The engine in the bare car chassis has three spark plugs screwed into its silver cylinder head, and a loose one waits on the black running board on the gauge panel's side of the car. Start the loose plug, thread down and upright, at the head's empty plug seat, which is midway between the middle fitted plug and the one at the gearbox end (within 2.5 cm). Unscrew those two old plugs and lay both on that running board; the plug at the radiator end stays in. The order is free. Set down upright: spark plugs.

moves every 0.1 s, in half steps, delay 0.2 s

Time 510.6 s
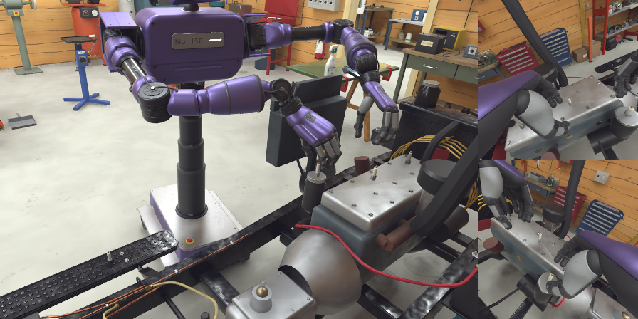C529 R596676587521595523581497441066t526536718i537628720m507628719r478629712l452632691e431618571 L654665617478595478437503578066t526464718i537372719m507372719r478371713l452368691e647580785

hold
R500502506496500502500t500506500i500494500m500495500r500496500l500496500
R502508510489500506500
R505514515482500511500i500494500m500495500r500496500l500496500e542474520
R509518517476502514500t500504500i500494500m500495500r500496500l500496500e550460525
R509522517474502514500t500504500i500494500m500495500r500496500l500495500e559468533
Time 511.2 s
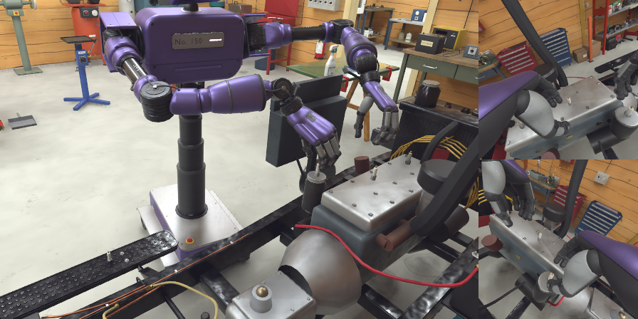C529 R596677588518597519581496441056t526541718i537623720m507623719r478625712l452629691e433617572 L654665617478595478437503578066t526464718i537372719m507372719r478371713l452368691e647580785

R509526517472502515500t500504500i500494500m500495500r500496500e562480542
R506536517478500512500t500505500i500494500m500495500r500496500l500495500e549498538
R503548511486500506500t500505500i500494500m500495500r500496500l500495500
R499554504494500503500t500505500i500494500m500495500r500496500l500495500
R496548502t499505500i500494500m500495500r500496500l500495500
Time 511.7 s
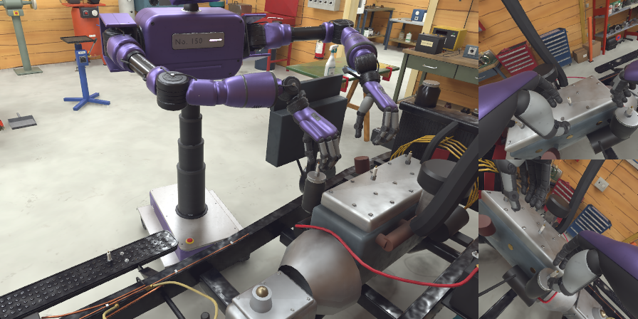C529 R598687590506600497581493441039t527548718i536612720m507615719r478618712l452621691e447610580 L654665617478595478437503578066t526464718i537372719m507372719r478371713l452368691e647580785

R497532503t499505500i500494500m500495500r500496500l500495500
R497518503t500505500i500494500m500495500r500496500l500495500
R499512501499500499500t501505500i500493500m500495500r500496500l500495500
Rt501505500i500493500m500495500r500496500l500495500
Rt501506500i500493500m500495500r500496500l500495500
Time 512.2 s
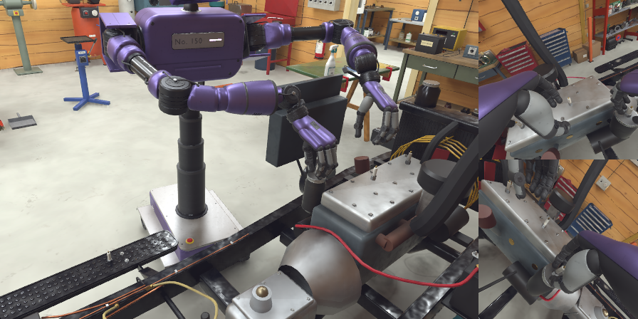C529 R598694590505600497581494441025t526554718i536603720m507607719r478612712l452613691e447614581 L654665617478595478437503578066t526464718i537372719m507372719r478371713l452368691e647580785

Rt501507499i500493499m500495500r500496500l500495500
Rt501509499i500493499m500495500r500496500l500495500
Rt500509499m500495500r500496500l500495500
Ri500497500m500495500r500496500l500495500
Rt500502499i500501500m500499500r500496500l500495500
